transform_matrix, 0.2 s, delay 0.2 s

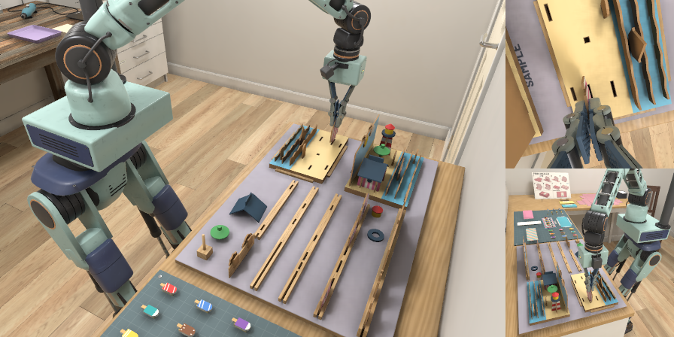R 476 407 105, 0 0 -100, -100 0 0, 2. Base. Camera 718 -564 662, -37 71 -60, 88 47 1
matrix: 0.002 -1.000 0.001 0.476 -1.000 -0.002 0.002 0.407 -0.002 -0.001 -1.000 0.105; gripper: 0.002
base: 0.000 0.000 0.000

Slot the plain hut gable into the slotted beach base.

matrix: 0.002 -1.000 0.001 0.475 -1.000 -0.002 0.007 0.409 -0.007 -0.001 -1.000 0.102; gripper: 0.000
